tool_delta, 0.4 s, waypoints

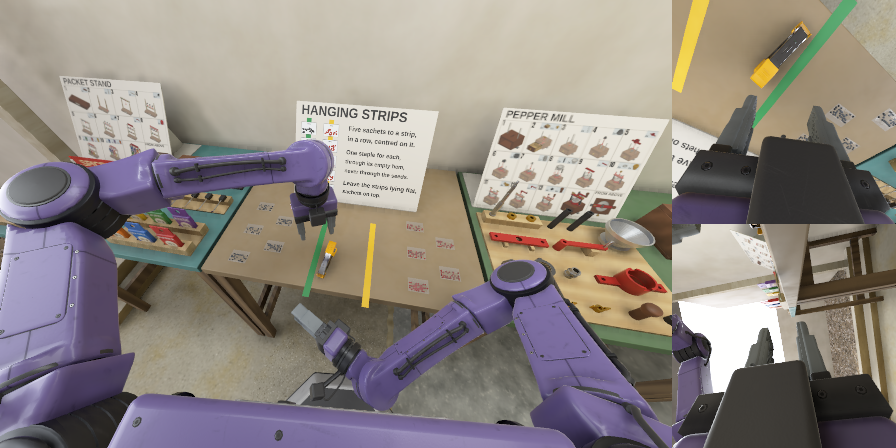R -84 543 179, -78 1 63, 1 100 0, 30. L -49 445 354, -1 100 5, -96 0 -27, 62. Base. Camera 1306, 0 76 64, 100 0 0

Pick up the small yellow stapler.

R499501500501502500500 L511468520504498573500 B500500500
